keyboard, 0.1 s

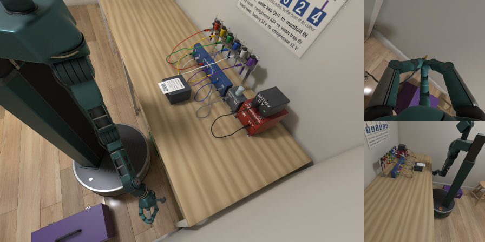R -75 1017 27, 16 60 -79, -74 -45 -49, 0, tips 0 -10 149, 0 0 145, -10 6 150. Base. Camera 1432, 8 84 54, 100 -9 0

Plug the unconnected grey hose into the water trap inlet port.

> r8 z21
